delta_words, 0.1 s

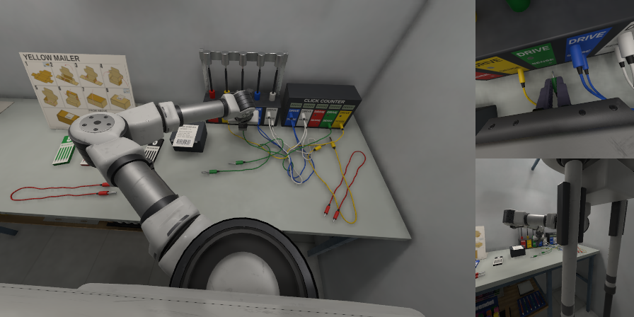R 25 542 569, 4 86 51, 100 -1 -6, 10. Base. Head 4 54. Camera 585, 0 81 59, 100 0 0

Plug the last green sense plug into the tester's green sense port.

R up 1 away 3 tipaway 0 close 9 B500500500 E499500
